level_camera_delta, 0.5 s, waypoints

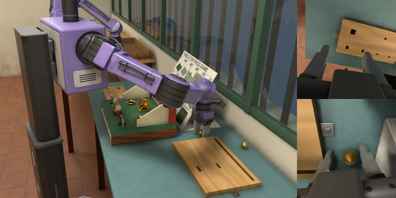R 230 639 1147, 0 100 0, -43 0 90, 52. L -188 482 1710, 0 100 0, 32 0 -95, 69. Base. Camera 653, 0 38 92, 100 0 0

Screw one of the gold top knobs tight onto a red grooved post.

R500500500500500500448 L500500500 B500500500
